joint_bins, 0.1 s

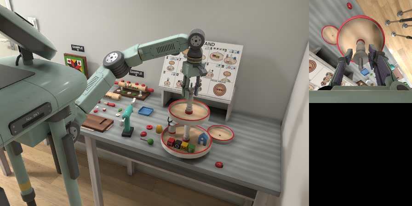R joints 9 121 83 63 65 109 52, 630 -400 312, 0 1 -100, -77 64 0, 44. Torso joints 620. Base. Camera -345 -664 816, 79 36 -49, 42 -91 1

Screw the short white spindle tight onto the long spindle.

128 131 132 128 124 126 89 93 128 128 128 128
